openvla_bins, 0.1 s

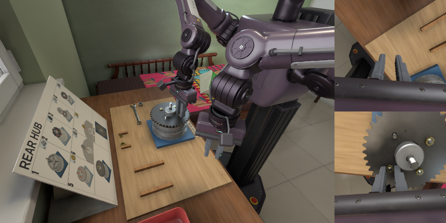R 55 4 683, -2 79 61, -52 -53 67, 15. L 128 117 481, -2 79 62, -96 -20 22, 19. Base. Camera 552, 2 -79 -61

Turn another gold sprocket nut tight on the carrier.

128 128 128 128 128 128 14 128 128 128 128 128 128 44 128 128 128
